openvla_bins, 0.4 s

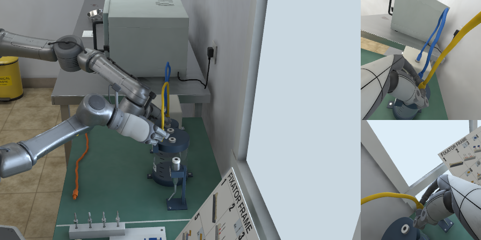R -58 39 1354, 54 21 82, 72 39 -57, 2, tips 18 39 122, 19 66 123, 7 49 68, -11 47 60. L -45 -4 1605, 76 39 52, 37 41 -84, 2, tips 18 -40 122, 18 -66 123, 7 -49 67, -11 -47 60. Base. Camera 919, 4 -88 -48

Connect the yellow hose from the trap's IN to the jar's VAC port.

128 128 128 128 128 128 0 128 128 128 128 128 128 128 128 128 128 128 128 129 129 129 128 128 128 0 129 121 124 129 135 124 128 128 128 128 128 128 128 128 128
